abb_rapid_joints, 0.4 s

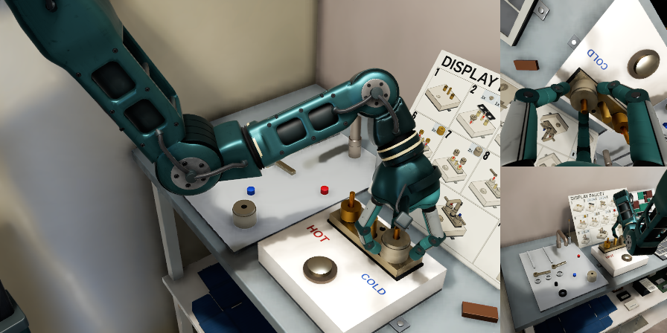R joints 31 19 91 -32 -86 -129, 429 -281 91, 0 0 -100, -5 100 0, 50, tips 0 -33 152, 29 16 152, -29 17 152. Torso joints 802. Base. Camera -131 -602 693, 52 61 -59, 74 -67 -4
MoveAbsJ [31.4,19.4,91.0,-32.1,-85.8,-129.1], vmax, fine, tool0;
g_MoveTo 49.9;
Set_thumb [0.0,-33.4,152.1];
Set_index [28.5,16.5,152.2];
Set_middle [-29.0,16.8,152.4];
Set_torso [801.7];
Set_base [0.0,0.0,0.0];

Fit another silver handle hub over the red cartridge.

MoveAbsJ [31.2,20.1,94.9,-32.0,-89.7,-131.4], vmax, fine, tool0;
g_MoveTo 53.4;
Set_thumb [0.0,-35.5,152.1];
Set_index [31.0,17.7,152.2];
Set_middle [-31.2,17.9,152.4];
